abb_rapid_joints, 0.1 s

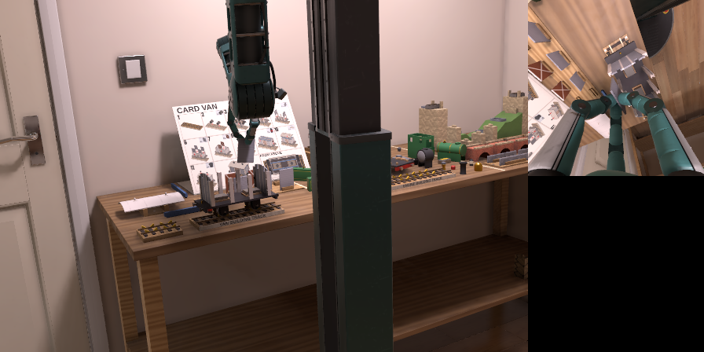R joints 90 -3 124 -22 -94 -141, 57 -297 200, 11 5 -99, 70 71 11, 2, tips 0 -7 153, 11 6 153, -7 4 153. Torso joints 843. Base. Camera 263 1100 436, -17 -96 -24, -98 19 -7
MoveAbsJ [89.8,-3.3,123.9,-21.6,-93.9,-140.9], vmax, fine, tool0;
g_MoveTo 2.1;
Set_thumb [0.0,-7.2,152.7];
Set_index [10.6,6.1,152.7];
Set_middle [-7.4,4.3,152.6];
Set_torso [842.6];
Set_base [0.0,0.0,0.0];

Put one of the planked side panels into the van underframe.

MoveAbsJ [89.2,-3.6,123.8,-22.1,-93.2,-140.6], vmax, fine, tool0;
g_MoveTo 0.0;
Set_thumb [0.0,-3.3,150.8];
Set_index [5.7,3.3,150.2];
Set_middle [-3.2,2.2,150.4];
